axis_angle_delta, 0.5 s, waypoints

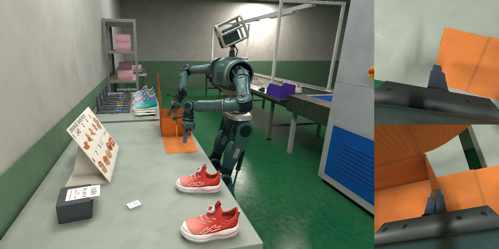R 461 -176 90, 53 0 -85, 1 -100 0, 1. L 414 376 74, 14 7 -99, 1 -100 -7, 0. Base. Camera 616 1682 587, -15 -94 -30, -99 16 1

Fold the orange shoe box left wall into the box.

right position: 0.0 0.0 -0.1; rotation: -0.31 -0.93 -0.20 0.4; gripper: 0.0
left position: -0.4 2.9 -0.9; rotation: 0.97 -0.24 0.00 0.7; gripper: 0.0
